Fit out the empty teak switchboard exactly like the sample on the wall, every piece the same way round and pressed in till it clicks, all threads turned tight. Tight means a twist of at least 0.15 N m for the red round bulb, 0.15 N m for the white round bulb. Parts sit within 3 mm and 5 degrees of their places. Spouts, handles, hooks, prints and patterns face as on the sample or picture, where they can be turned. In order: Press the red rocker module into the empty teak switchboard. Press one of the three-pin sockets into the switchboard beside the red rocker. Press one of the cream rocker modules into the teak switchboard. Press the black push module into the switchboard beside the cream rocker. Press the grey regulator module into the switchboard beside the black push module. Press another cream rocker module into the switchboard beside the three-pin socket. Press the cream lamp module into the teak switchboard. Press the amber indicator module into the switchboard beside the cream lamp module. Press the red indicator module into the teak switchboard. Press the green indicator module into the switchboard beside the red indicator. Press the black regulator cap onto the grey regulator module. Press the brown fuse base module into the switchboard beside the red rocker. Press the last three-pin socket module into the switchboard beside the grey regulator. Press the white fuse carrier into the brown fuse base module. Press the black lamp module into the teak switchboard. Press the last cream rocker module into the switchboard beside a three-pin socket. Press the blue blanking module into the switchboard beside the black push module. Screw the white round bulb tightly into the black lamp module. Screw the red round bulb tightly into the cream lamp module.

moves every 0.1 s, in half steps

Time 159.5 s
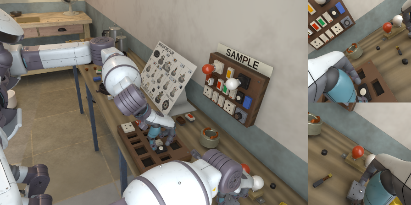C533 R570664361500600500590500545023t521528653i522589655m509553585e452599285 L513653411500600500412500453021t521471654i522414655m509446593e443595505

Rm500500496
R501496498 L499494502t501503500i500497500
R501488498 L499482506500502500500t500506500i499494500
R497466501m500501498 L494470524502506501500t500509500i499491500e490476526
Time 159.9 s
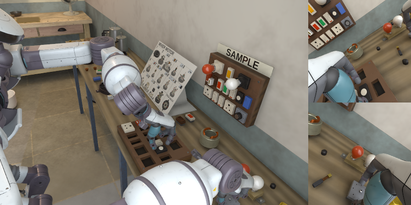C533 R570664361500600500590500545023t521528653i522589655m509554581e452599285 L513651412500600500411500454024t521473654i522411655m509446593e443595505

R489438506 L485466553504510502500e480470555
R471422516 L477474586505516502500e468480587
R447428531m500502499e477490483 L469486613505522502500e453490615
R419450545 L466498631507524503500e439492628
